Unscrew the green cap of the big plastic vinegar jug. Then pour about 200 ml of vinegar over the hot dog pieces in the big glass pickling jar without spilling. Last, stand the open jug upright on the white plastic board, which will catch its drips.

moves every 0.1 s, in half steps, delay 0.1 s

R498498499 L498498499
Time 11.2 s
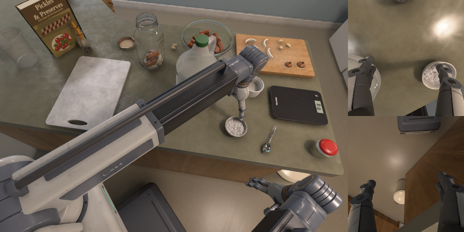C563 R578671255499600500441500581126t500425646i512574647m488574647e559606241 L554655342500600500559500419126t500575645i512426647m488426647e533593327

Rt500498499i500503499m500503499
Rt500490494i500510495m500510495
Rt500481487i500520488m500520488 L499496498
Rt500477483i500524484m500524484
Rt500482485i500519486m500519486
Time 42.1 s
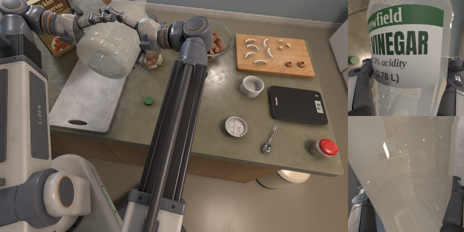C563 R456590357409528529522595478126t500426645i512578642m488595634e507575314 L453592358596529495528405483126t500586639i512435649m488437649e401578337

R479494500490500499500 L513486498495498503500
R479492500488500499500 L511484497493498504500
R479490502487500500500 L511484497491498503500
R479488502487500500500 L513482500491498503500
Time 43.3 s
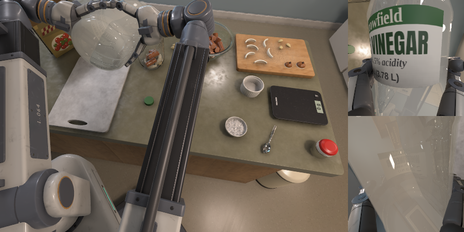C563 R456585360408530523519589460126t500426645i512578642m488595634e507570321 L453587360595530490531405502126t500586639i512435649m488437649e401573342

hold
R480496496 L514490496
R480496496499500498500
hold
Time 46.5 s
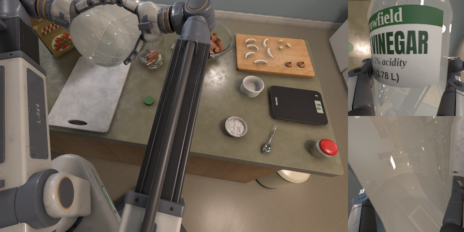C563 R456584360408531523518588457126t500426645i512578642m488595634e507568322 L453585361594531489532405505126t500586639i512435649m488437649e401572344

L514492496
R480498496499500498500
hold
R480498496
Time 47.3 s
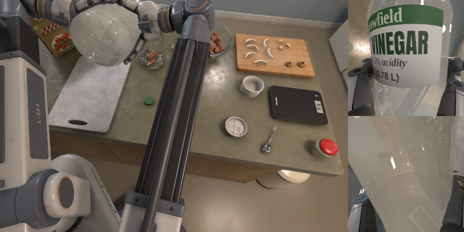C563 R456584360408531523519589458126t500426645i512578642m488595634e507568322 L453586361595530489531405504126t500586639i512435649m488437649e401572343

R479516487514500496500 L512510489517500499500
R479520487516500494500 L512512487519500499500
R479520487516500494500 L512514487521498500500
R478520489516500494500 L512512487519498499500
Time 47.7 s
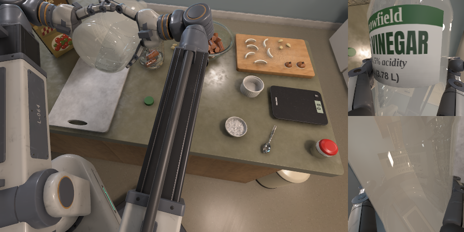C563 R456588359408530526520592467126t500426645i512578642m488595634e507572318 L453590359595530493529405493126t500587639i512435649m488437649e400576339

R479516492514500496500 L514508489515500498500
R481510494509500497500 L513504491513500500500
R480506496
hold
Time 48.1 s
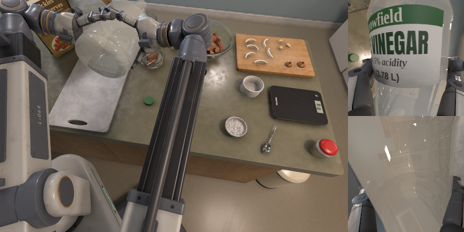C563 R456590358409529528522594475126t500426645i512578642m488595634e506575316 L452592359596529495528405486126t500586639i512435649m488437649e400578337

L514494496
hold
hold
hold
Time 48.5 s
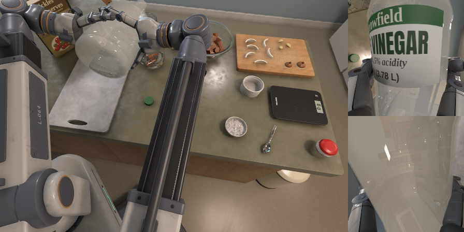C563 R456590358409529528522594475126t500426645i512578642m488595634e506575316 L452592359596529495528405486126t500586639i512435649m488437649e400578338

hold
hold
R480502498501500496500 L514496494506500502500
R480506496505500497500 L514498494508500500500
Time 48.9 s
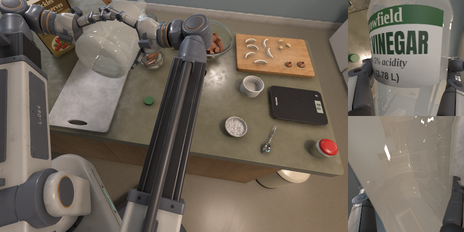C563 R456590358409529529522594476126t500426645i512578642m488595634e506575316 L452592359596529495528405485126t500587639i512435649m488437649e400578337

R480510496509500497500 L512504493513498500500
R480514496514500494500 L512508493519498499500
R478518496521500494500 L512512493524500497500
R478520496525500495500 L511514491528500498500
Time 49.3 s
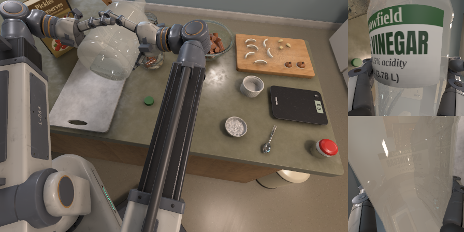C563 R455593357409527532524596486126t500427645i512578642m488595634e506578313 L452595359596527498526407475126t500586639i512435649m488437649e400582335

R473518494527498493500 L506510487530500498500
R467514490528496491500 L501506484532502497500
R460510488529496492500 L493504481535502496500
R454508486531496493500 L487502480535502496500
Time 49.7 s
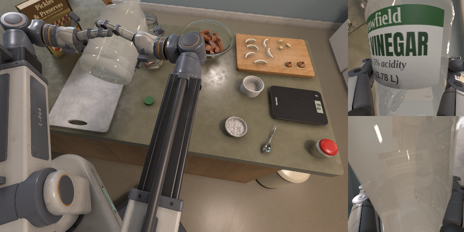C563 R452596356409524535528596508126t500427645i512578642m488595634e503583310 L449598357597524503522414455126t500586639i512435649m488437649e398586331

R450508487531496493500 L483500478536500498500
R448510491532494491500 L481502480536500498500
R445514494532492491500 L480508482536500498500
R444520498531492493500 L477514485536500498500
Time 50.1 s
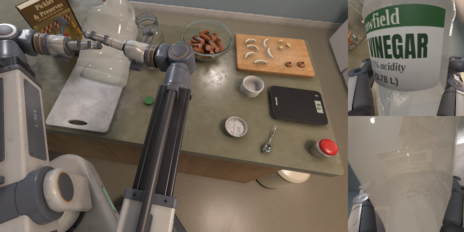C563 R445598353409520536532589532126t500426645i512578642m488595634e497587306 L442600355598520509521427435126t500586639i512435649m488437649e392589326

R444526500531492493500 L477518487536498498500
R443528502531492493500 L478522489535498500500
R443532504531490493500 L478526491535498500500
R442534506531490493500 L476530491535498502500
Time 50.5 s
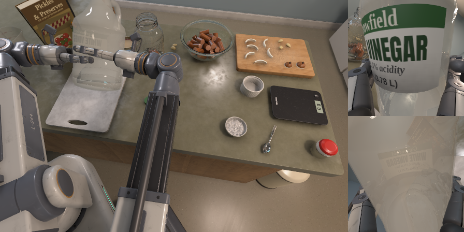C563 R437604353408516535534576555126t500426645i512578642m488595634e491594306 L434606355598515516522445419126t500586639i512434648m488437649e386596323

R441536508531490493500 L476530491535496502500
R443536508533490493500 L478530491537496503500
R443538508533490495500 L478532491536496504500
R443538508531490495500 L477534493534496504500
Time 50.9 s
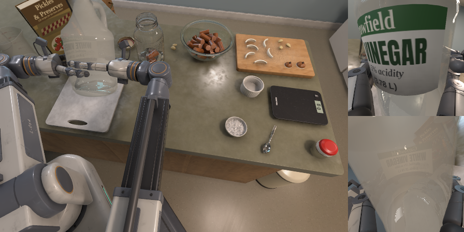C563 R429613353406511531531559574126t500426645i512578642m488595634e485603309 L426614356597511524526467409126t500585640i512433648m488437649e380604320

R443542510531490495500 L477538493534496504500
R441544510533490495500 L475542493536496504500
R441548510533492495500 L477546493536496504500
R442552512532492497500 L477550493534494506500
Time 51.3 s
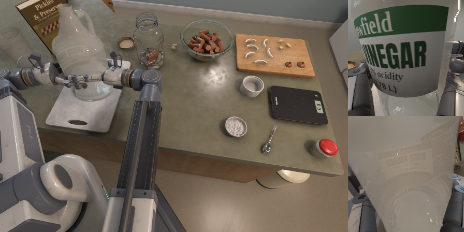C563 R420623354404506527528538588126t500426645i512578642m488595635e478614313 L417624357595506531531491405126t500585640i512433648m488437649e373614318

R444556513530492498500 L479554494532494505500
R447554511527492500500 L483554493530496505500
R455546510521494500500 L490548491524498503500
R462538508515496500500 L499538489518498503500
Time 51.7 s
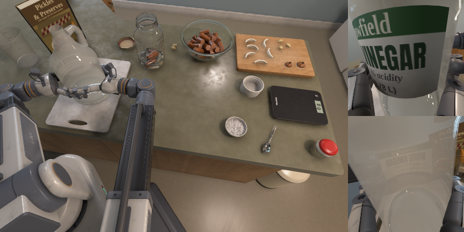C563 R413635355403500523522520595126t500426645i512578642m488595635e473627317 L410635358593500536536510407126t500585640i512433648m488436649e368626317

R471526506509498498500 L507528490512500503500
R477514506 L512518489
R479506506 L515508490
R481500507 L518502489
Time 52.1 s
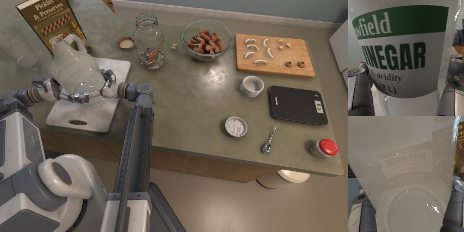C563 R412639355402499522521515596126t500426645i512577642m488595635e472632318 L408640358593499537537514408126t500584640i512433648m488436649e367631317

L518502489
hold
R482500505500500500500 L517502491503502503500
hold
